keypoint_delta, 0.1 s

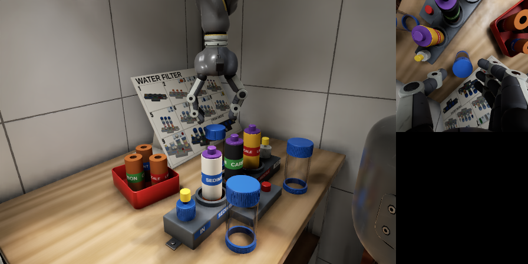R 46 189 673, 0 100 0, -100 0 2, 66, tips 0 -47 176, 30 43 178, 0 43 178, -30 43 178. Camera 1081, -1 34 94, 100 3 0

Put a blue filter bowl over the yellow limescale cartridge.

R498513502505500500496500500t500499500i500501500m500501500r500501500
